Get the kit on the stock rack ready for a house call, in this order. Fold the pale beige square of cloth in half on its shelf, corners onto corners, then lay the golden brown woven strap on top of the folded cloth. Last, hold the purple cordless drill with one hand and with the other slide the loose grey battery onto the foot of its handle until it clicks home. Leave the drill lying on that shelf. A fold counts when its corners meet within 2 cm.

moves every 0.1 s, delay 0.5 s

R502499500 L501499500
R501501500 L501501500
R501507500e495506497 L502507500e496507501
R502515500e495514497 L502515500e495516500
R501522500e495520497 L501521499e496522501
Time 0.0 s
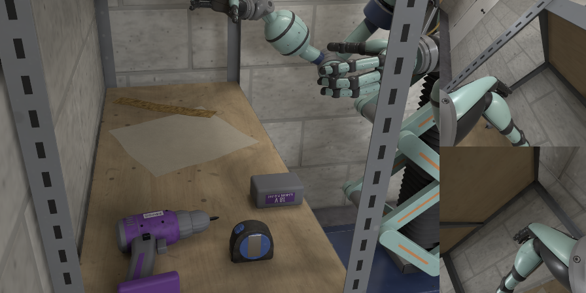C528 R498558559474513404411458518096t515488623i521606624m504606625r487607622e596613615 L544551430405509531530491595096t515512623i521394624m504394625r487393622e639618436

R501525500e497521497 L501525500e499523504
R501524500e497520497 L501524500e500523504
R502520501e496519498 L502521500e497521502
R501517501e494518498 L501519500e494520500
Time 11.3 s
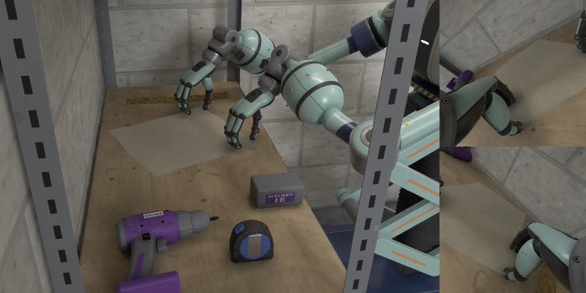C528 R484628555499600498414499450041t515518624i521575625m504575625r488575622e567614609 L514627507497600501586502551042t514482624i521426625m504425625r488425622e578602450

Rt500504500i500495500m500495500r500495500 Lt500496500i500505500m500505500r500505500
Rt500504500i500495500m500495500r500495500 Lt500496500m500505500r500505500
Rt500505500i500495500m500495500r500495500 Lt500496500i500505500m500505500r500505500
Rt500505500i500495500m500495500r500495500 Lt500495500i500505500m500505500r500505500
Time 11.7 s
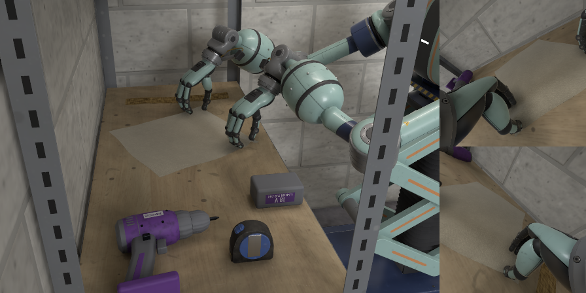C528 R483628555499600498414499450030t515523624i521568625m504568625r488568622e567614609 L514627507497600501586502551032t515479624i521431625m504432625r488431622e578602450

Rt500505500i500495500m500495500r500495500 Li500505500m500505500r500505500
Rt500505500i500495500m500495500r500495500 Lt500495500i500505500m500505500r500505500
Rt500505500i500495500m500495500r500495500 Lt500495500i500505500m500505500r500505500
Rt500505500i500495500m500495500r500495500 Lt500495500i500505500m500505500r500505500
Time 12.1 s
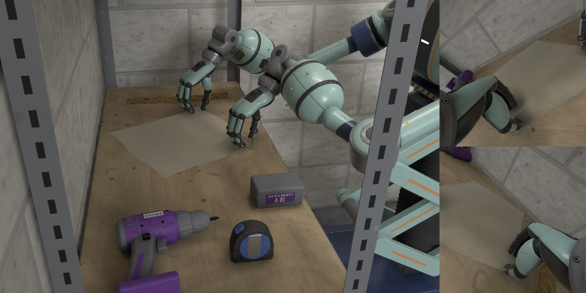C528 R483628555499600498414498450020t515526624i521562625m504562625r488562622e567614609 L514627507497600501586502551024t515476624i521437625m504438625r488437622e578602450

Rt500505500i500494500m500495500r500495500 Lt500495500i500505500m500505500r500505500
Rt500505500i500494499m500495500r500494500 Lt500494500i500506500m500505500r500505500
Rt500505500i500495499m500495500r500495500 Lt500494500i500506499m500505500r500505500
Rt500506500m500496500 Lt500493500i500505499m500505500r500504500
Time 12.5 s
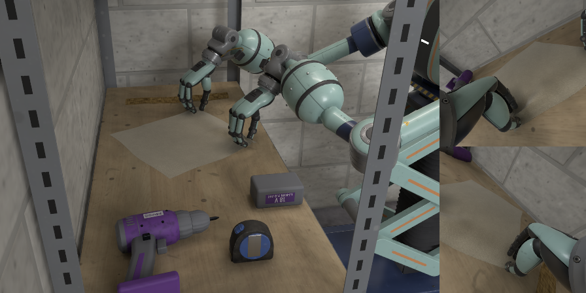C528 R483628555499600498414498450009t515532624i521556626m504556625r488556622e567614609 L514627507497600501586502551013t515472624i521443625m504444625r488444622e578602450

Rt500506500 Lt500492500
Rt500507499 Lt500493498m500502499
Rt500508499 Lt501488496i499506497m500503498
Rt500506498 Lt501485495i499509497m500504498
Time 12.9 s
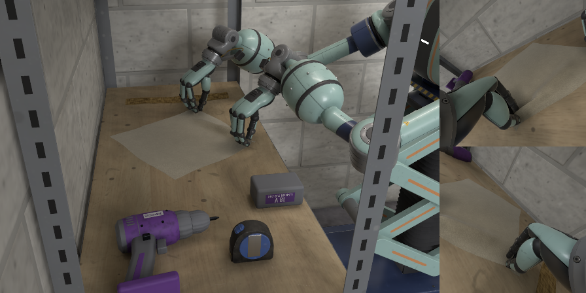C528 R483628555499600498414498450000t515537625i521549625m504550626r488549622e567614609 L514626507497600501586502551004t515468625i521449626m504450626r488450622e578602450

Rt501510496i499495498m500497498
Rt501514495i499492497m500496498
hold
hold
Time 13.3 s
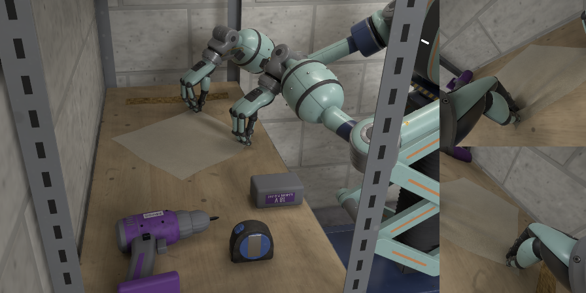C528 R484628555499600498414498450000t515539626i521549625m504547626r488547622e567614609 L514626507497600501586502551000t515465625i521451625m504452626r488453622e578602450

hold
hold
hold
R499497499499500500500 L499498498499500500500e497493499
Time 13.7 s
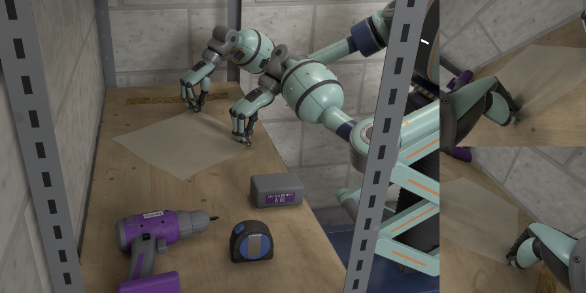C528 R484628555499600498414498450000t514541625i521548625m504547625r488547622e567614609 L514626507497600501586502551000t516464625i521451625m504453625r488453622e578602450

R497491497499500501500 L497492497498500501500e495486497
R495484495499500503500 L494485496498500502500e494484499
R495479495499500503500t502512496 L494480496499500503500e495486500
R496481495498500502500 L494481496499500503500
R496485496499500502500 L495485497
R498492498t501502499i500502500m500504499r500504500 L498492499
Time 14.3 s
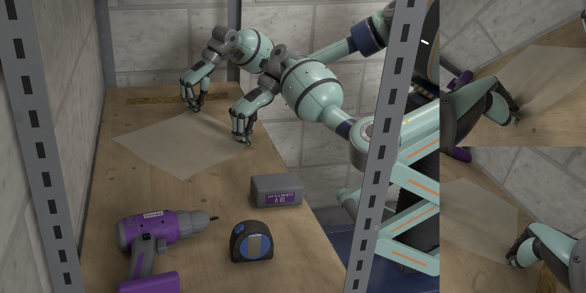C528 R482627554499600497414498450000t514541625i521549625m504547626r488547622e566614608 L513625506497600500586503551000t516464625i521451625m504454625r488453622e577599449

hold
Rm500503500
Rt501505499i499500500 L501499500
hold
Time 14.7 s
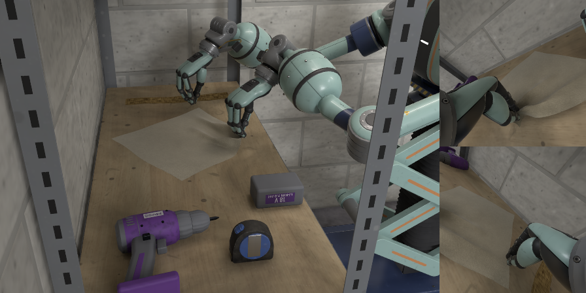C528 R480619552495600495414494450000t514541625i521549625m504547626r488547622e564610606 L510618504494600498586506551000t516464625i521451625m504454625r488453622e576594449

hold
hold
hold
Rt501503499i501499500
hold
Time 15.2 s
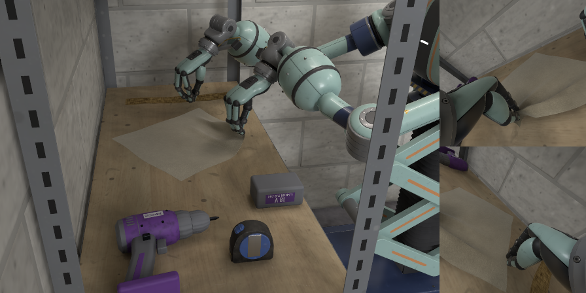C528 R480619552495600496414493450000t514540625i521550625m504550625r488551622e563610606 L510618504494600498586506551000t516464625i521451625m504454625r488453622e576594449

hold
Rt501504499
Ri499498499
hold
Rt501504499
Ri500497499m501499499
Rt501504499
hold
Rt501505499
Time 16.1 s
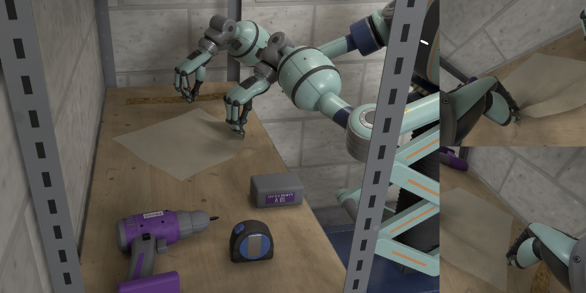C528 R480619552495600496414493450000t514541625i521551626m503551626r488551622e563610606 L510618504493600498586506551000t516464625i521451625m504454625r488453622e576594449

hold
hold
Rt501504499
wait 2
R502499499499499500500t501500499i499501500m500503500r500503500
R502500499t501489500i500511501m499513501r500508500
R503501499500499500500t501480500i500520500m500518501r500518500
R503501499501498499500t500478500i500519500m500519500r500522500
R504501498501497499500i500514499m500514500r500516500
R504501498501497499500
